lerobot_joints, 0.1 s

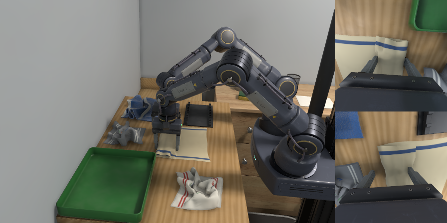R joints -11 56 13 73 -33 63 -53, 557 -50 26, 0 0 -100, -100 1 0, 95. L joints -13 52 4 81 -27 57 -57, 537 74 16, -1 0 -100, 100 -1 -1, 76. Torso joints 485. Base. Camera 418 1105 706, 10 -88 -46, -99 -13 2
{"right_j1.pos": -10.8, "right_j2.pos": 55.7, "right_j3.pos": 12.5, "right_j4.pos": 73.5, "right_j5.pos": -33.2, "right_j6.pos": 62.8, "right_j7.pos": -52.7, "right_grip.pos": 86, "left_j1.pos": -13.3, "left_j2.pos": 51.8, "left_j3.pos": 4.1, "left_j4.pos": 81.0, "left_j5.pos": -27.3, "left_j6.pos": 56.5, "left_j7.pos": -57.4, "left_grip.pos": 69, "t1.pos": 485.4, "forward.pos": 0.0, "left.pos": 0.0, "turn_left.pos": 0.0}

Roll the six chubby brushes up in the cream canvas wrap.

{"right_j1.pos": -10.8, "right_j2.pos": 55.5, "right_j3.pos": 12.3, "right_j4.pos": 74.6, "right_j5.pos": -33.5, "right_j6.pos": 61.8, "right_j7.pos": -52.2, "right_grip.pos": 86, "left_j1.pos": -13.3, "left_j2.pos": 51.8, "left_j3.pos": 4.2, "left_j4.pos": 80.9, "left_j5.pos": -27.3, "left_j6.pos": 56.6, "left_j7.pos": -57.4, "left_grip.pos": 69, "t1.pos": 485.2, "forward.pos": 0.0, "left.pos": 0.1, "turn_left.pos": 0.0}
